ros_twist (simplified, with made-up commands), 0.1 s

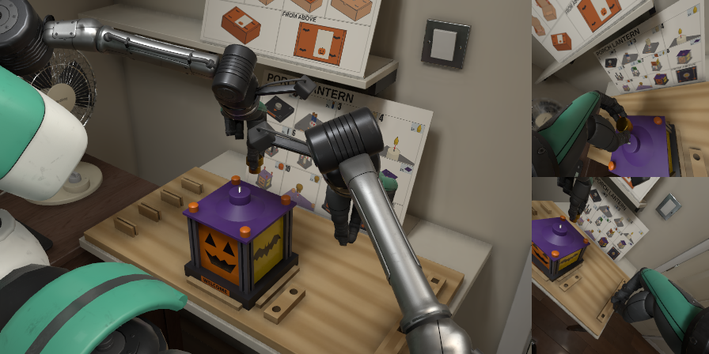R 412 -251 1115, 0 1 -100, 98 20 0, 0, tips 15 40 123, 24 48 125, 6 49 124, -10 42 61, -21 40 54. L 533 -4 1100, 1 0 -100, -85 -52 -1, 23, tips 15 -28 124, 24 -65 126, 6 -66 125, -11 -43 56, -22 -42 51. Base. Camera -119 -508 1556, 69 51 -52, 59 -81 0

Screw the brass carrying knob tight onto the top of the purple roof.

right_twist: {linear: {x: 0.000, y: 0.000, z: 0.000}, angular: {x: 0.00, y: 0.00, z: 0.00}}
right_gripper: {position: 0.000}
right_thumb: {thumb_x: 0.000, thumb_y: 0.000, thumb_z: 0.000}
right_index: {index_x: 0.000, index_y: 0.000, index_z: 0.000}
right_middle: {middle_x: 0.000, middle_y: 0.000, middle_z: 0.000}
right_ring: {ring_x: 0.000, ring_y: 0.000, ring_z: 0.000}
right_little: {little_x: 0.000, little_y: 0.000, little_z: 0.000}
left_twist: {linear: {x: -0.087, y: 0.037, z: 0.001}, angular: {x: 0.01, y: 0.01, z: 0.61}}
left_gripper: {position: 0.009}
left_thumb: {thumb_x: -0.002, thumb_y: 0.010, thumb_z: 0.010}
left_index: {index_x: 0.003, index_y: -0.013, index_z: 0.002}
left_middle: {middle_x: 0.001, middle_y: -0.013, middle_z: 0.005}
left_ring: {ring_x: 0.000, ring_y: 0.000, ring_z: 0.000}
left_little: {little_x: 0.000, little_y: 0.000, little_z: 0.000}
cmd_vel: {linear: {x: 0.000, y: 0.000}, angular: {z: 0.00}}
